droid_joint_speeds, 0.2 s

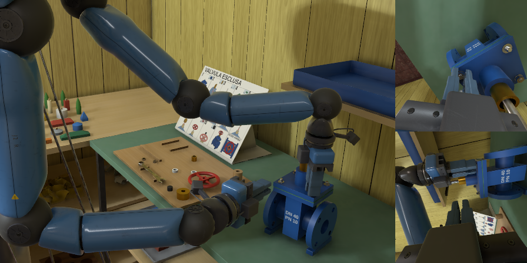R joints -7 -10 102 88 -40 2, 521 -16 1001, 68 73 0, 0 0 -100, 7. L joints -16 44 56 -2 -101 -161, 655 59 960, 0 4 -100, -7 100 4, 12. Torso joints 730. Base. Camera 373 -939 1497, 0 93 -37, 100 1 2

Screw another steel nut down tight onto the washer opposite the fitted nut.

[0.00, 0.00, 0.01, 0.00, 0.00, 0.00, 0.91, 0.00, 0.00, 0.01, 0.00, -0.02, -0.16, 0.71, 0.000, 0.000, 0.000, 0.00]
